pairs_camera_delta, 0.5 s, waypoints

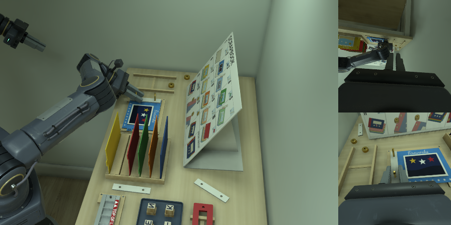R -112 -60 1491, 81 50 32, -11 65 -75, 21. L -468 -241 1436, 81 45 38, 1 -66 76, 7. Base. Camera 966, 2 -75 -66

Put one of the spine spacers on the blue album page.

R: position x=+0 y=+1 z=+0 grip=+10 | L: position x=+0 y=+0 z=+0 rotation rx=-0.1 ry=+0.0 rz=+0.0 grip=+19 | base forward=+0 left=+0 turn_left=+0.0
